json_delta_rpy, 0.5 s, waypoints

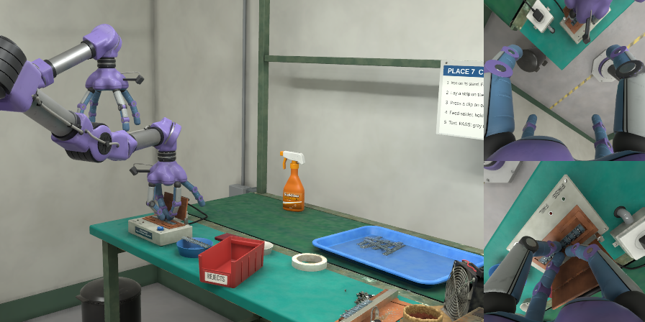R 753 -224 69, 0 0 -100, 92 -39 0, 142, tips 0 -22 177, 11 5 178, 0 140 161, -12 -1 179. L 737 -9 358, 0 0 -100, -39 -92 0, 195, tips 0 110 179, 110 0 179, 0 -110 179, -110 0 179. Camera -902 -1278 616, 89 42 -19, 43 -90 1

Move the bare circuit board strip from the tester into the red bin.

{"right": {"position": {"x": -0.1, "y": 0.0, "z": 15.8}, "rotation": {"roll": 0.0, "pitch": -0.1, "yaw": -0.1}, "grip": 0.65, "thumb": {"thumb_x": 0.0, "thumb_y": 4.0, "thumb_z": -2.2}, "index": {"index_x": 0.1, "index_y": 0.1, "index_z": 0.1}, "middle": {"middle_x": 0.0, "middle_y": 0.6, "middle_z": 0.3}, "ring": {"ring_x": -0.9, "ring_y": -6.1, "ring_z": 0.5}}}
